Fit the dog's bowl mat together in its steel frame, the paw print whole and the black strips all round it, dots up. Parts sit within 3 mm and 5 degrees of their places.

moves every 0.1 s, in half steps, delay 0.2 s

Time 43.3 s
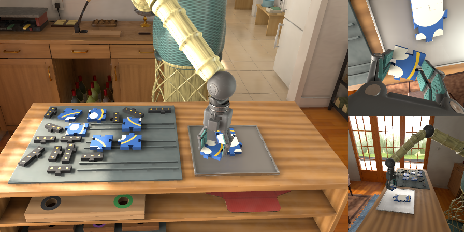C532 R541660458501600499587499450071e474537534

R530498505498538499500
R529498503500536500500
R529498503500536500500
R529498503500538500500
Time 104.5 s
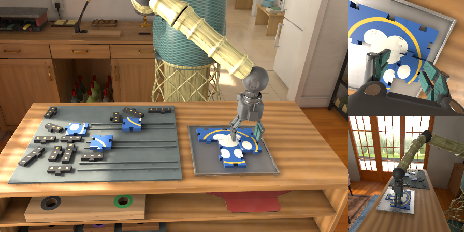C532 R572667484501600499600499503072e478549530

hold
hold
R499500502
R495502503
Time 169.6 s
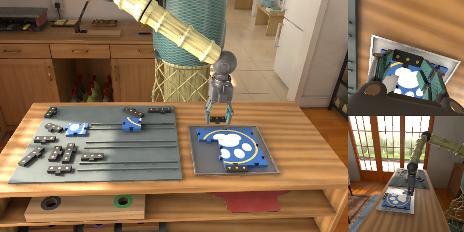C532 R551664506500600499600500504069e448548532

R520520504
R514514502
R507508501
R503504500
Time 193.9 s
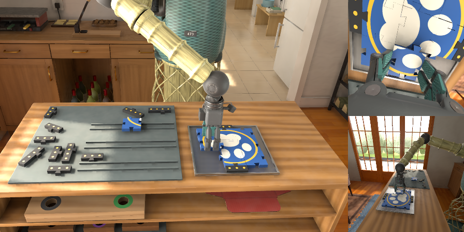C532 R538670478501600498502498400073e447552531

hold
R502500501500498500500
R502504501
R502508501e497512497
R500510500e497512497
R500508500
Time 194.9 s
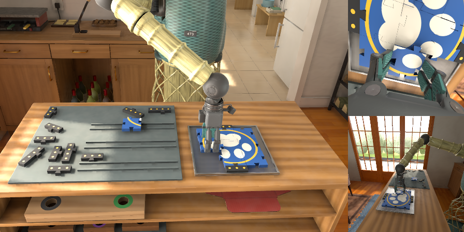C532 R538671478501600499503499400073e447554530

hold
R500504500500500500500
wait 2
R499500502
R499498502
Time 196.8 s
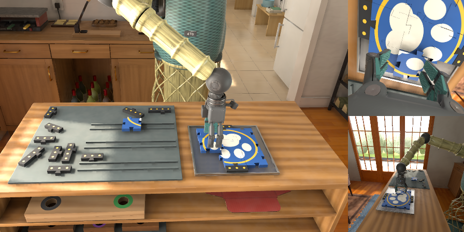C532 R542668482501600499504499400082e449551531

R498500499500500500460
R500500500500500500460
R502500501500500500460
R500500500500500500469
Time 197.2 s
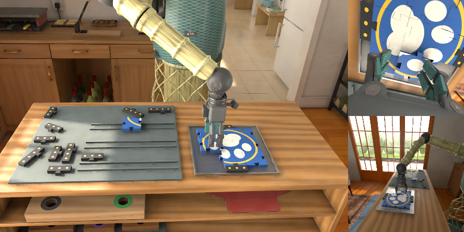C532 R541668482501600499504499400059e449551531

R500500500
hold
R502500501
R508502506
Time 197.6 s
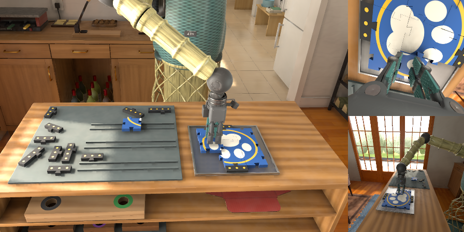C532 R542668482501600499504499400029e449551531

R512506510
R509510508
R503512503
R500516503
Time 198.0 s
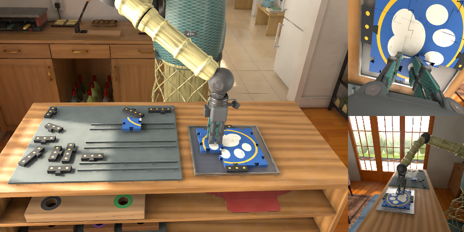C532 R543669484501600499504499400028e450551531

R500520500
R500520500e501516496
R500516503e501514496
R500516503e503510497
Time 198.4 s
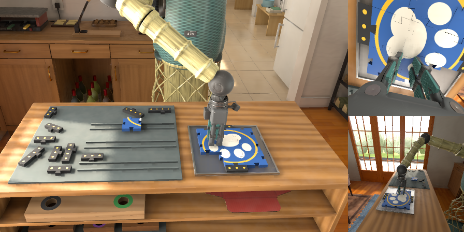C532 R543671484501600499504499400029e451552530

Re503508497
hold
hold
R500508503
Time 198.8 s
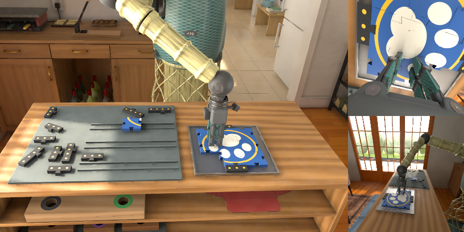C532 R543671484501600499504499400029e451552530

R500500503502500501540
R500490503502500501540
R499480502500500500540e495492503
R497468500500498500529e488488505
R493462502500494500500e482482509
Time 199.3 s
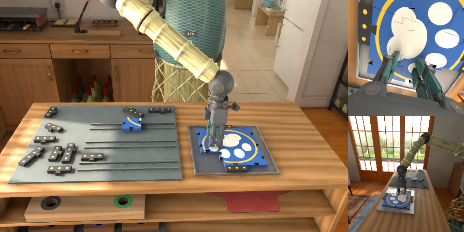C532 R543670484501600499504499400066e450551531

R481462507500484500500e472480511
R464470514500472500500e457484513
R443478520500464500500e440486518
R430488524500462500500e427490522
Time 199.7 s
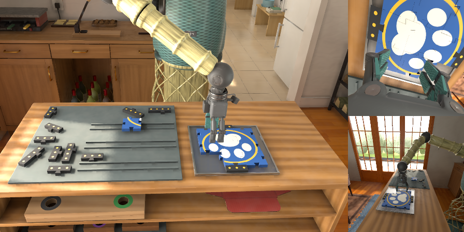C532 R540663485501600499513499401083e444547533

R423494526500462500500e422496523
R421498528502462501500e423498526
R419500528502462501500e423500529
R420500529502464501500e423500532
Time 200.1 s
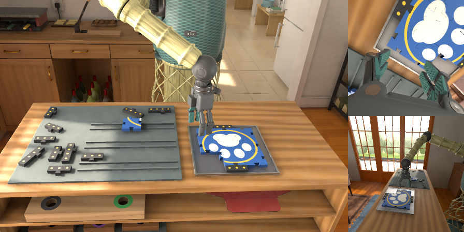C532 R524660490501600498541498409083e427545538

R417500529502462501500e419500536
R419500531502462501500e424502537
R420500529500462500500e425502542
R420500529500462500500e426504544
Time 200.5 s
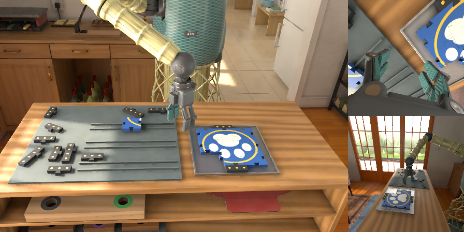C532 R506660497501600499566499425083e409546546

R420500529502464501500e427506546
R421500528502464501500e431506547
R425500526502462501500e436508548
R428500526502462501500e437508549
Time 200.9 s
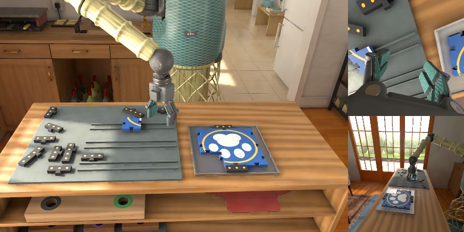C532 R488660503501600498584498446083e393547557

R435502524502462501500e447508544
R442506522500462500500e452512541
R450512518500462500500e459514536
R459516515502464501500e470514527
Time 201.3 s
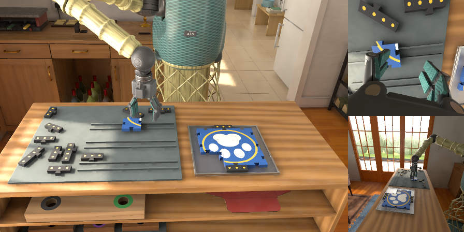C532 R473661508501600499596499474083e380549567

R468518510500468503500e477516517
R477518509499474502500e483512514
R485514508500484500500
R490508505500492500500
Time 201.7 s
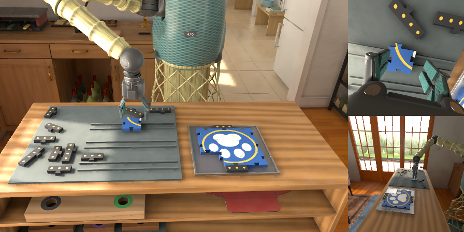C532 R464664511500600499600500500083e374552572

R496504502
hold
hold
R500500500
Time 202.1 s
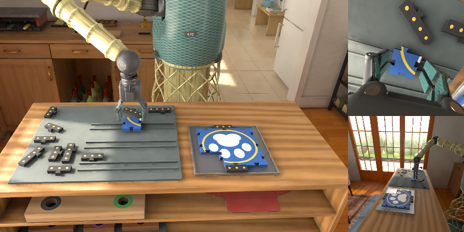C532 R462666512501600499600499505083e373553573

hold
hold
R502506501
R500510500502502501500
R500516500
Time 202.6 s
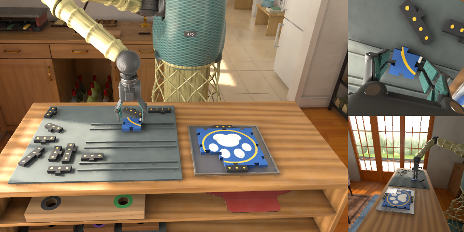C532 R462667512501600499600500505083e374553572

R500518500
R500516500
R500510500
R503506500
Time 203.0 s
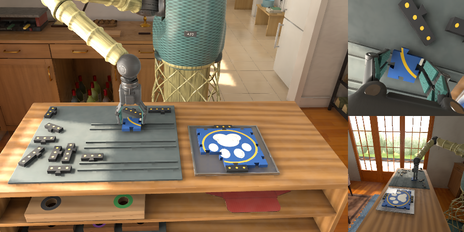C532 R462671512500600499600500504083e375554571

R503502500
hold
R500498500500500500488
hold
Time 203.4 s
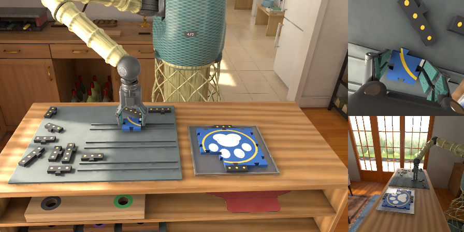C532 R462672512500600499600500504083e375555570

hold
hold
hold
hold
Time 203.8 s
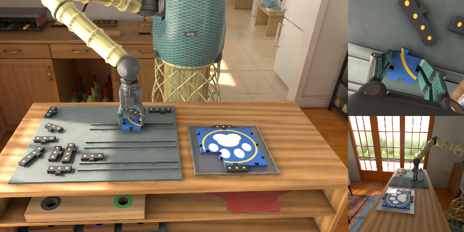C532 R462671512500600499600500504073e375555570

R500492500
R502480501e494498508
R504468498
R508464496
R523466485
R540472474
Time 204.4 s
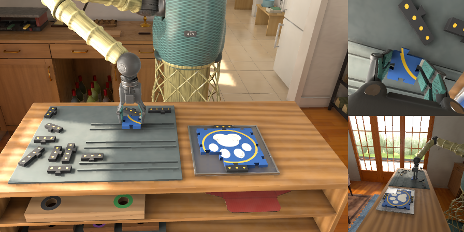C532 R462666512500600499600500504073e374552572

R559480461e546490455
R574486453e559496443
R584494448e574498434
R586498445e578500435
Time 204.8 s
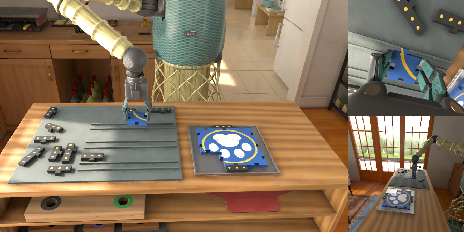C532 R472661505500600500600500504073e384550563

R588498443e577504440
R589498445498498499500e580506442
R589500445e579508447
R589500445e582510449
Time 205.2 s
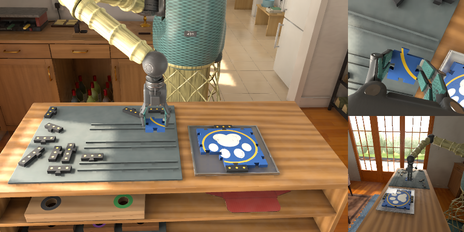C532 R491660493500600500600500504073e402550549

R588498443e581514454
R586500445e580516458
R582500446e579516462
R577500450e578516467
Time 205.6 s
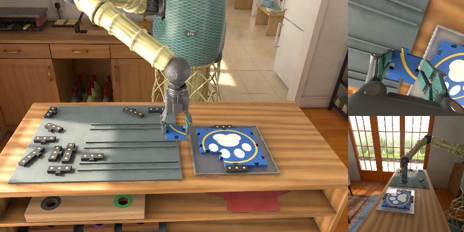C532 R511660481500600500600500505073e421553538

R570504455e570518473
R565508458e565522476
R555516466e557524480
R546520471e548524483
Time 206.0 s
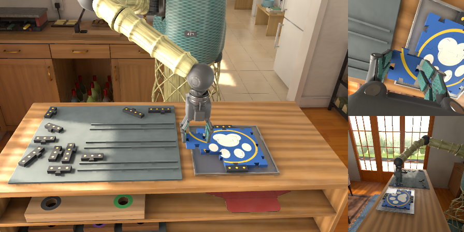C532 R527661470500600500600500505073e437558532

R535526477
R526526482
R518520489
R511514493498500499500
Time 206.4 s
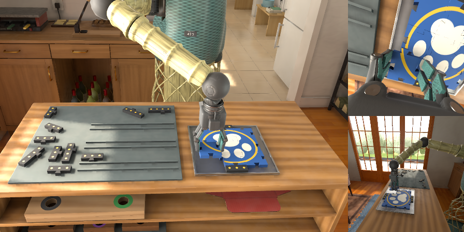C532 R537666464500600500600500505073e447563528

R505508497
hold
hold
hold
